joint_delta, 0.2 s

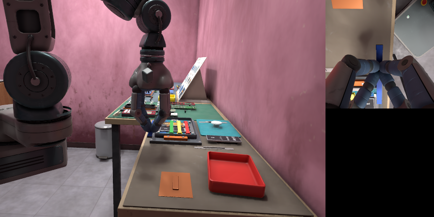R joints 79 -57 -12 134 0 58 -114, 316 -255 75, 0 0 -100, -3 100 0, 4, tips 0 -13 156, 11 0 156, 0 10 156, -13 0 156. Torso joints 507. Base. Camera -26 -689 240, 64 74 -21, 76 -65 3

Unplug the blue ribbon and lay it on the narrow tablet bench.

R548510499525504478438496t500508496i487500493m500487493r513500493 B500500500
